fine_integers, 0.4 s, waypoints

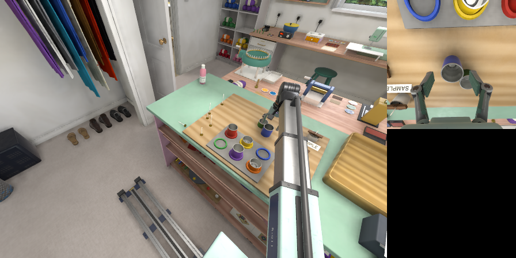R 754 321 101, -1 0 -100, 0 100 0, 75. Base. Camera 13 225 724, 49 47 -74, 69 -73 0
75389,32071,10077,6,-31359,43,7541,0,0,0

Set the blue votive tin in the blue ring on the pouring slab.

75957,32197,9477,0,-31417,1,7542,3,-8,0
